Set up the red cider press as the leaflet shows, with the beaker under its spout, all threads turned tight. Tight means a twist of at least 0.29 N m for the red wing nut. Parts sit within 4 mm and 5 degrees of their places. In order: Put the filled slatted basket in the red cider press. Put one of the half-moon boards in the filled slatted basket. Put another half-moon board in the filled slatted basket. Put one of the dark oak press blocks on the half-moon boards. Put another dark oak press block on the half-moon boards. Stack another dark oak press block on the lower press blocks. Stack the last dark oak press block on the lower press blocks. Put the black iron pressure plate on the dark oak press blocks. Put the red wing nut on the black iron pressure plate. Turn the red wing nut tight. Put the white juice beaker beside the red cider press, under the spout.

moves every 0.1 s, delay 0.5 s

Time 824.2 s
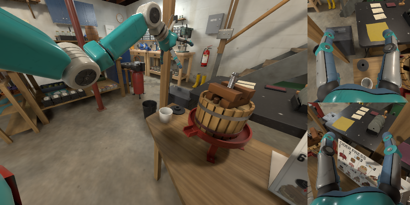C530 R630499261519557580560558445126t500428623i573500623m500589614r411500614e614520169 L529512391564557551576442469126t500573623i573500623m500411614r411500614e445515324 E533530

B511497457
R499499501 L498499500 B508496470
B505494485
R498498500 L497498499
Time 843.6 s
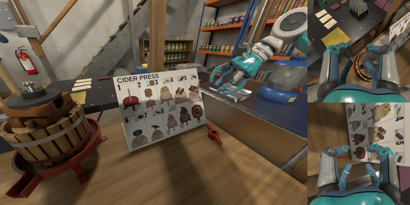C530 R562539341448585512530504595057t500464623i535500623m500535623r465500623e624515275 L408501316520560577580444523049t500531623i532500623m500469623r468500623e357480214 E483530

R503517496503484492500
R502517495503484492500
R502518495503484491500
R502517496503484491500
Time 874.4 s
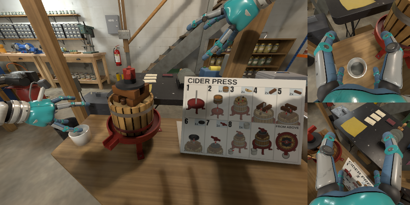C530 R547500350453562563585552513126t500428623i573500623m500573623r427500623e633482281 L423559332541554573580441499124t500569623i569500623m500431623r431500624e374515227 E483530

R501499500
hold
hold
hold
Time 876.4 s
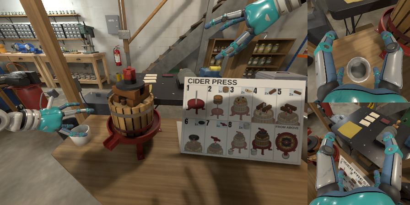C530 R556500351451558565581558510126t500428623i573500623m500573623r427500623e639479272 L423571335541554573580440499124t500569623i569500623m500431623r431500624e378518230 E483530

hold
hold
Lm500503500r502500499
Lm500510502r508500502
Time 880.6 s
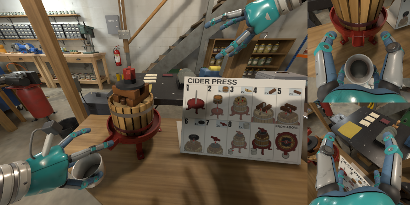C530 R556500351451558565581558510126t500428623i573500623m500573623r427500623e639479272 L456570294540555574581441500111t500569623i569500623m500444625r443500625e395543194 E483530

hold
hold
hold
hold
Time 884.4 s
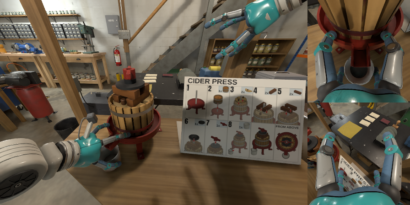C530 R556500351451558565581558510126t500428623i573500623m500573623r427500623e639479272 L463575310539560570582443504123t500569623i569500623m500432623r432500623e401544211 E483530

L489466471e482489481
L490468474e490493481
L492473479e498499482
L494478483e499499486
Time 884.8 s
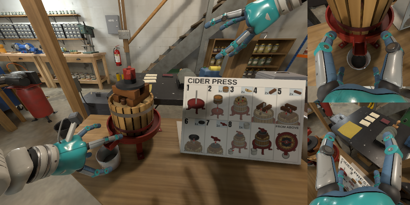C530 R556500351451558565581558510126t500428623i573500623m500573623r427500623e639479272 L456565298539560570582443504123t500569623i569500623m500432623r432500623e394542202 E483530

L496484488e496497492
L497490492
L498495496
hold
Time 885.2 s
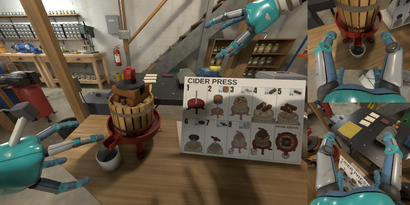C530 R556500351451558565581558510126t500428623i573500623m500573623r427500623e639479272 L452553288539560570582443504123t500569623i569500623m500432623r432500623e389539194 E483530

hold
hold
hold
hold
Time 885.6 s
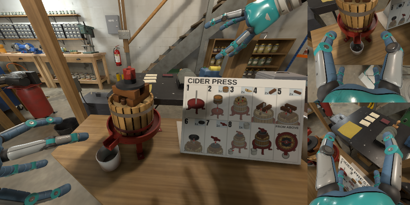C530 R556500351451558565581558510126t500428623i573500623m500573623r427500623e639479272 L450547283539560570582443504123t500569623i569500623m500432623r432500623e387538191 E483530

hold
hold
hold
hold
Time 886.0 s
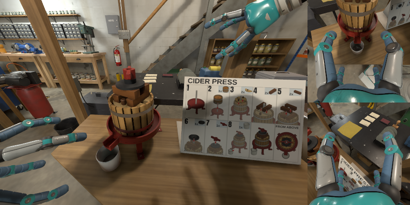C530 R556500351451558565581558510126t500428623i573500623m500573623r427500623e639479272 L450547283539560570582443504123t500569623i569500623m500432623r432500623e387538191 E483530

hold
hold
hold
hold
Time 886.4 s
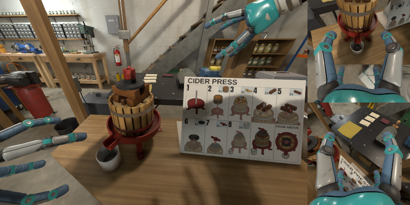C530 R556500351451558565581558510126t500428623i573500623m500573623r427500623e639479272 L450547283539560570582443504123t500569623i569500623m500432623r432500623e387538191 E483530

done
